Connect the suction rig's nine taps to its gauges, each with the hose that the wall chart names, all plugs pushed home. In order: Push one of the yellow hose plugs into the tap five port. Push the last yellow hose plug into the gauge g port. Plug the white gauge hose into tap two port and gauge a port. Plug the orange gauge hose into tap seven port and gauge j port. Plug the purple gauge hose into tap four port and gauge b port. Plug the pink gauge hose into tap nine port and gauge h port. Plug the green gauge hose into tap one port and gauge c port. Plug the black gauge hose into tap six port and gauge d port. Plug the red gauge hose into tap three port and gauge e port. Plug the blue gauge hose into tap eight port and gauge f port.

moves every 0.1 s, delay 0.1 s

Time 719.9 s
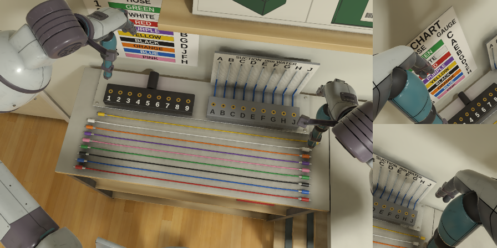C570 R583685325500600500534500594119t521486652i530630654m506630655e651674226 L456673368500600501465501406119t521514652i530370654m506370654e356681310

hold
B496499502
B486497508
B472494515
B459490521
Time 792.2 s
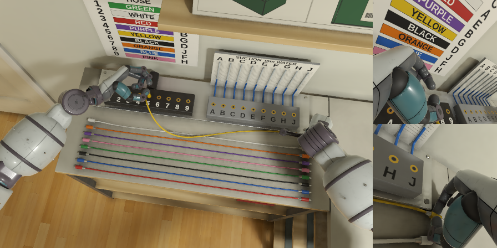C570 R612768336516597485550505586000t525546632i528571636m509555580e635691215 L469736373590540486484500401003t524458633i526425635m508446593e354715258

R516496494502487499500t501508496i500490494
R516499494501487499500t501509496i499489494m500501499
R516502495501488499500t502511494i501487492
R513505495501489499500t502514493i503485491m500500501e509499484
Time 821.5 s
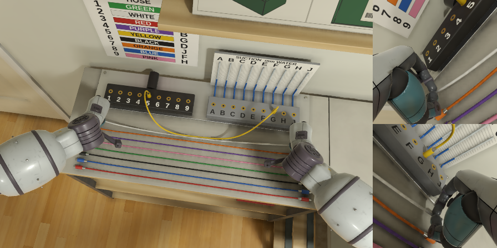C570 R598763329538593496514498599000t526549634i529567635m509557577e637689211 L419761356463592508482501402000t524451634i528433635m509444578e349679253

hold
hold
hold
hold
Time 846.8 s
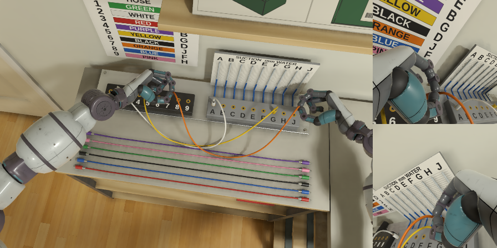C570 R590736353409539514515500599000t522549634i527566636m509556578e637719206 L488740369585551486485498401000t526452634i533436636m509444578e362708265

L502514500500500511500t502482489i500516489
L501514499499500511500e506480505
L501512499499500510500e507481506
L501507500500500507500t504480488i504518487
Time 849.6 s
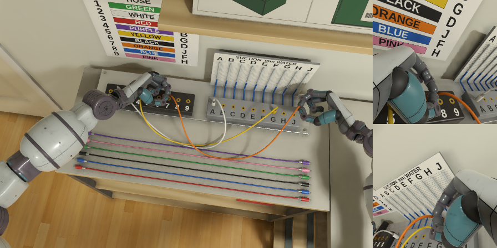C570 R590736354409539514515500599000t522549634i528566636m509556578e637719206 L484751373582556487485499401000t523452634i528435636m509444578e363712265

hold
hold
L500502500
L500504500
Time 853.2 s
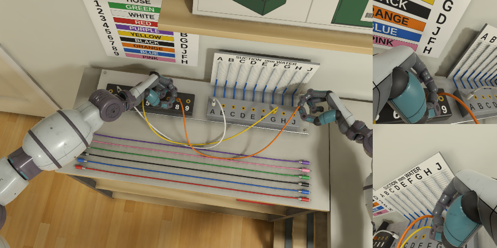C570 R590736354409539514515500599000t522549634i528566636m509556578e637719206 L490748369580559484485494401000t525452635i532436636m509444578e365704267

Li496509494
Li494508494
Lt500487493
Lt502487493i499511493
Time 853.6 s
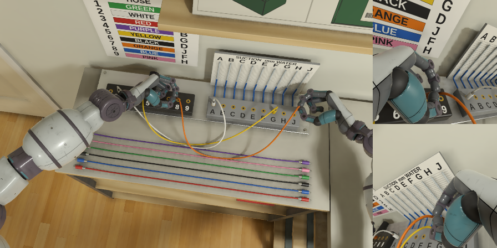C570 R590736354409539514515500599000t522549634i528566636m509556578e637719206 L490748369579559484485494401000t522452634i528435636m509444578e365704267

L498500499
L497501499t504488494i502511493
L498504499
L499506500t502488493
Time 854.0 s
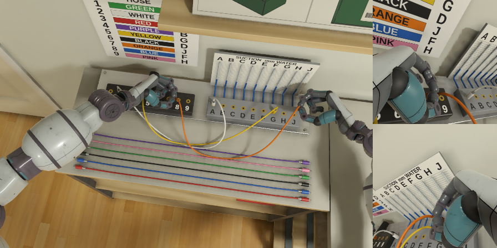C570 R590736353409539514515500599000t522549634i528566636m509556578e637719206 L489748369579559484485494401000t524451635i532436636m509444578e365705267

L499506501
L499504501
L499503501t501487493
L498503501t501487492i497511492
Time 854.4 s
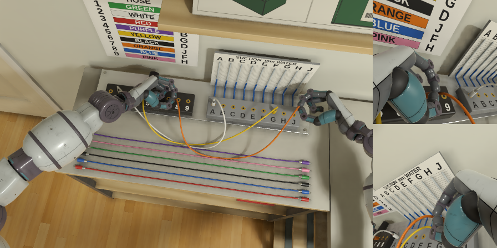C570 R590736354409539514515500599000t522549634i528566636m509556578e637719206 L489751369579559484485494401000t525451635i533436636m509444578e365706267

L498503501t501486492
L499503501i498512492
Lt502484491i499514491
Lt503482489i500516489
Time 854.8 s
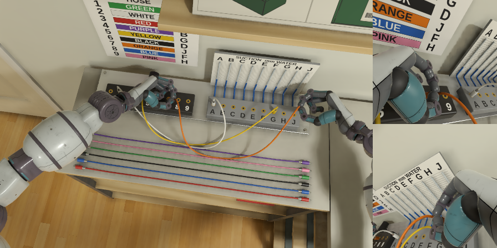C570 R590736353409539514515500599000t522549634i528566636m509556578e638719206 L489751369579559484485495401000t523451634i529435636m509444578e365707267

Lt506480488i504518487
Lt506478486i505520485
Lt506476485i504521484
L497504502
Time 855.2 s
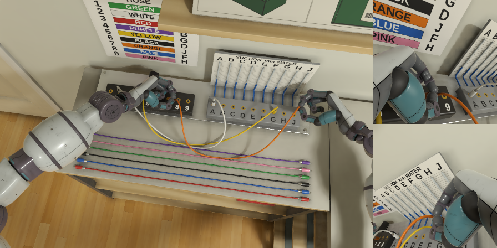C570 R590736353409539514515500599000t522549634i528566636m509556578e638719206 L489751369579559484485495401000t521451634i528436636m509444578e365707267

L495503503500499500500
L493502505501499499500
L492502506501500499500
L491503506501500499500
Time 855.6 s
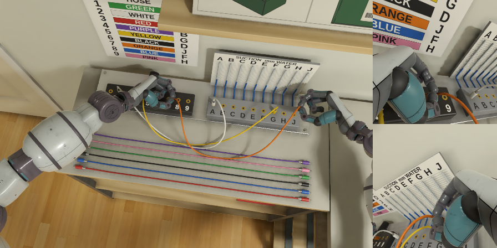C570 R590736353409539514515500599000t522549634i528566636m509556578e637719206 L488750370580558486485496401000t522451635i528436636m509444578e364708266

L491503507502500499500
L492504507
L493505505501500498500
L494506505
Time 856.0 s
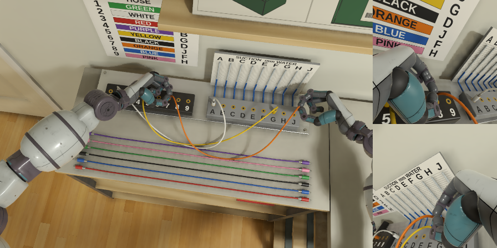C570 R590736353409539514515500599000t522549634i528566636m509556578e637719206 L485749372581557487485499401000t522451634i528436636m509444578e363711265

L495506504501499499500t506478487i504519486m500500501
Lt505481489i503517488
Lt505484491i503515490m500501502
L499505501t504486493i502512492m500501503
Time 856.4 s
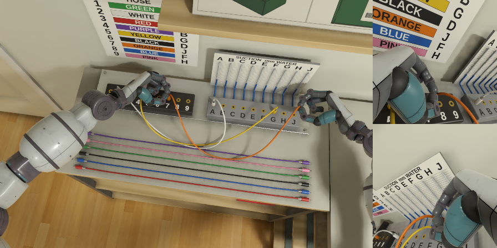C570 R590736353409539514515500599000t522549634i528566636m509556578e637719206 L484749373582556488486500401000t522452634i528436636m509444579e363712265

Lt504489494i502510494m500501503
L499506501t503492495i501507495m500501504
L499507501t502494497i499505497m500500504
L500507501m500500504
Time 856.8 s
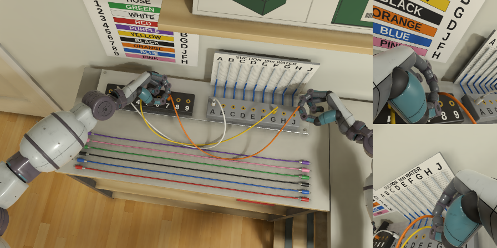C570 R590736353409539514515500599000t522549634i528566636m509556578e637719206 L484750373582556488486500401000t523452634i530436636m508446583e363712265

L500509500i500505497m500500504e501500501
hold
hold
L499509501m500500501
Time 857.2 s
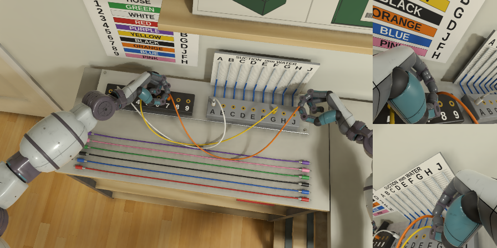C570 R590736353409539514515500599000t522549634i528566636m509556578e637719206 L484750373582556488486501401000t522452634i528435636m508446588e363711265

L499512501
L500514500
L500515500
L500513500
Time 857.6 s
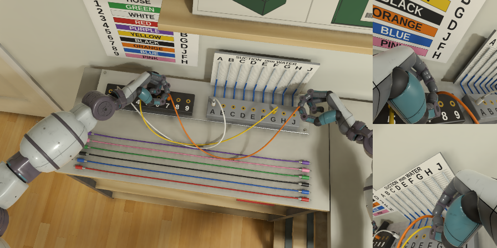C570 R590736353409539514515500599000t522549634i528566636m509556578e637719206 L484751374582556489486501401000t522452634i528435636m508446588e363712265

L500513500
L500514500
hold
L500515500
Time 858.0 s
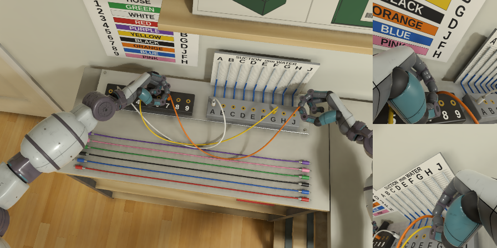C570 R590736353409539514515500599000t522549634i528566636m509556578e638719206 L484751374582556489486501401000t522452634i528435636m508446588e363713265

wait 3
L500510500
L500505500
L500501500
L500498500
hold
